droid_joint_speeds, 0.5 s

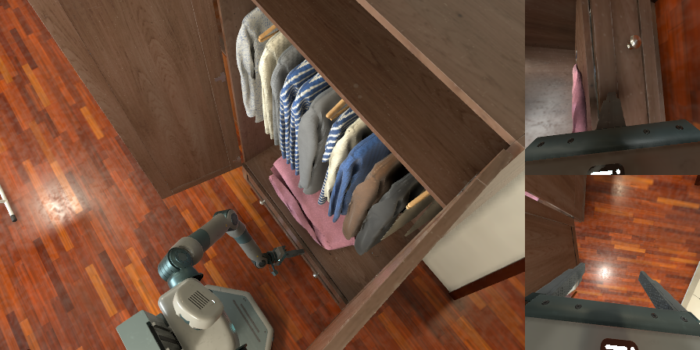R joints -6 122 13 80 121 -100 -1, 455 -636 981, 0 0 -100, 0 -100 0, 128. L joints 46 23 -122 70 -46 -55 -121, 627 126 253, 87 -28 -41, -44 -6 -89, 0. Torso joints 421. Camera 183 -291 2599, 21 36 -91, 82 -56 -3

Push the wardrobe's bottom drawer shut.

[0.01, 0.00, 0.00, 0.00, 0.00, 0.00, 0.00, 0.00, -0.02, 0.02, 0.00, 0.06, 0.00, -0.05, -0.03, 0.88, 0.000]
